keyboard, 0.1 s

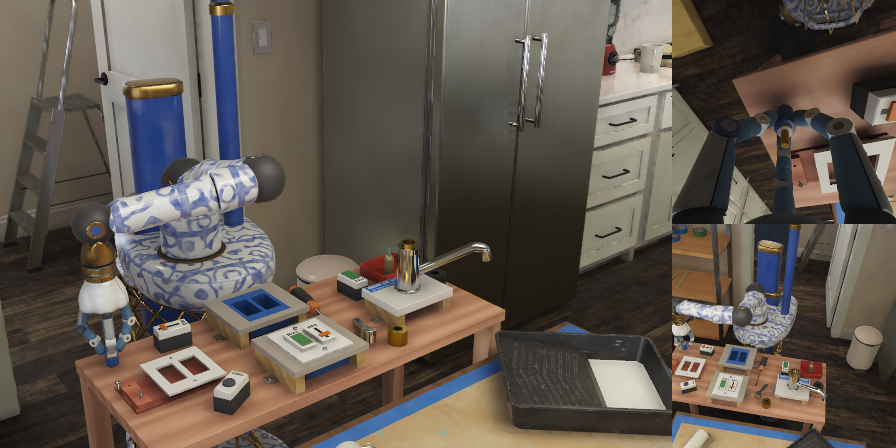R -428 750 1282, 0 100 0, 99 0 -15, 18, tips 0 -16 146, 15 9 146, -14 8 146. Base. Camera 787, 0 36 93, 100 1 0

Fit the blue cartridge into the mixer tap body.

> r5 x14
